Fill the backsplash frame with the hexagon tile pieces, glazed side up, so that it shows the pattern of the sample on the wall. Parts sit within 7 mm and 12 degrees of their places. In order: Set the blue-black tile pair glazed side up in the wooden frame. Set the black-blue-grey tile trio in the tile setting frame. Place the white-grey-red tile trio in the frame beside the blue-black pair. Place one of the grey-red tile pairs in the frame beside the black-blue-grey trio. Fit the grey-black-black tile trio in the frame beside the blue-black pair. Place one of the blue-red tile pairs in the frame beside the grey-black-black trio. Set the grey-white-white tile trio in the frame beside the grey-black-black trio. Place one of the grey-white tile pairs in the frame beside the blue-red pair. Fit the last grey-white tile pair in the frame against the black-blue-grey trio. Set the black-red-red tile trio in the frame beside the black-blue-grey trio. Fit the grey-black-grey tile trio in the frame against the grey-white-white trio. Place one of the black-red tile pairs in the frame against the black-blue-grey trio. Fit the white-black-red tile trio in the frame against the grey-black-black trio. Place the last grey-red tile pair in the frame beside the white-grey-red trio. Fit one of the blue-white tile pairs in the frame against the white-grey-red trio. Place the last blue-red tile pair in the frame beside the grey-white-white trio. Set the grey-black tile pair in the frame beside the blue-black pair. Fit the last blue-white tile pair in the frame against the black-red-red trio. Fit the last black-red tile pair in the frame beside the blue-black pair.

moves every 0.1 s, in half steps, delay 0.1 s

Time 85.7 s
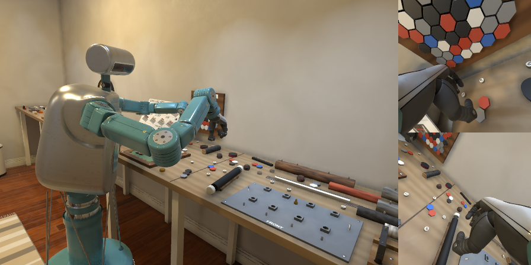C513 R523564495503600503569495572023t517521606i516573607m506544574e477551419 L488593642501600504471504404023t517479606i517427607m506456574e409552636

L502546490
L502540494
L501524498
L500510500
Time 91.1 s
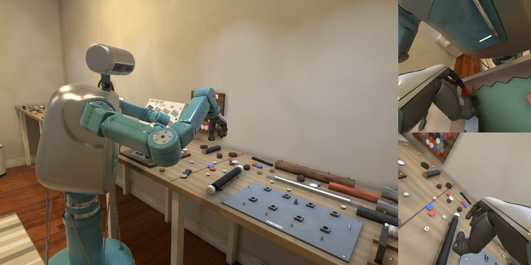C513 R523564495503600503569496572023t517521606i516573607m506544574e477551419 L441604541499600496525504597016t517475607i518433608m506455562e417562628

hold
Lt502489495i501510496
hold
hold
L500504500500496500500
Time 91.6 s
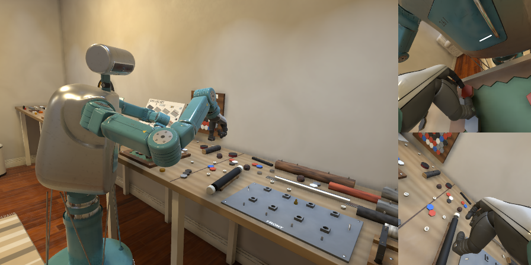C513 R523564495503600503569496572023t517521606i516573607m506544574e477551419 L441604541499600496524504597016t518475607i517433608m506455562e417562628

L500506500498492499500
L500510500
L500510500
L500510500
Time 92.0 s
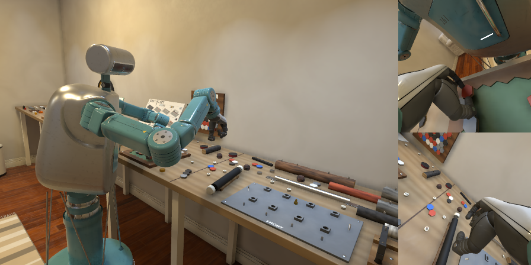C513 R523564495503600503569496572023t517521606i516573607m506544574e477551419 L441605541500600495521505598016t519475607i517433608m506455562e416562628

L500510500t500492497i502508497
Lt500497499i501503499
L500504500t500501500i500499500
Lt500502500
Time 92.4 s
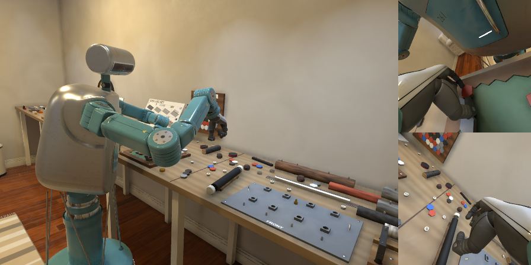C513 R523564495503600503569496572023t517521606i516573607m506544574e477551419 L441607541499600495521505598016t519475607i518433608m506455562e415563628

Lt500503500i499498500
Lt499503500i499496500m500500501
Lt499503500i499495500m500501505
Lt499502500m500501506
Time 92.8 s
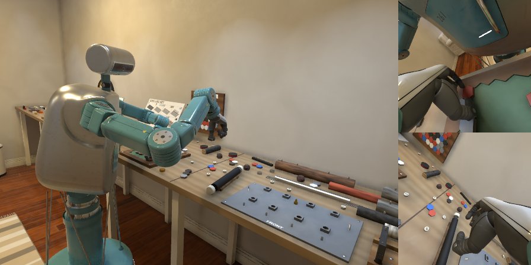C513 R523564495503600503569496572023t517521606i516573607m506544574e477551419 L441607541500600495521505598020t518478607i517430608m506455563e415563628

L500492500t499501500m500500506
L502480501500498500500m500500506
L508458501500494500500m500500505
L517442500500486500500m500501504
